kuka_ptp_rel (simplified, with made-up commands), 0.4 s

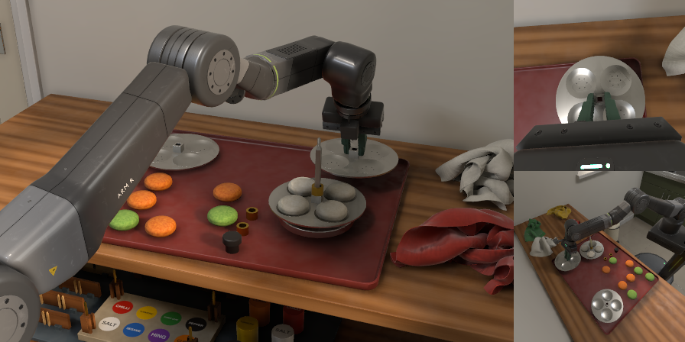R joints -67 75 20 8 61 -20, 419 770 73, 4 42 -91, 100 -9 0, 18. Torso joints 474. Base. Camera 502 -521 702, -19 86 -47, 98 21 -1

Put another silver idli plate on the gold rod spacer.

PTP_REL {A1 0.11, A2 -6.11, A3 2.69, A4 -1.20, A5 7.25, A6 1.04}
GRIP(0.0)
